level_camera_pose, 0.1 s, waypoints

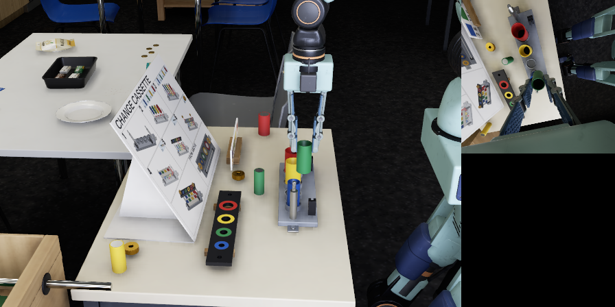R 147 581 1198, 0 100 -1, 100 0 -9, 30. Base. Camera 1548, -1 45 89, 100 2 0
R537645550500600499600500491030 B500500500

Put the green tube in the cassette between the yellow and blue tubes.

R532659557500600500600500492025
